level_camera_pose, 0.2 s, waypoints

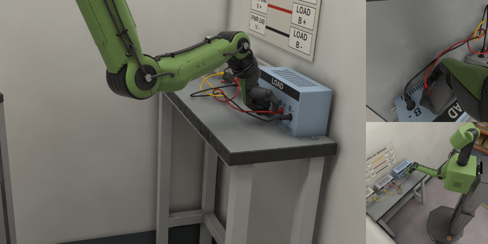R 260 417 1193, 84 50 -20, -23 66 72, 2, tips 19 35 106, 18 58 109, 7 45 63, -10 42 56. Base. Camera 460, 1 36 93, 100 -4 0
R565604548584550480477566572002t500500500i500500500m500500500r500500500 B500500500

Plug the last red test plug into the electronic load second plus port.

R565605548584550480478566572001t500499500i500501500r500499500
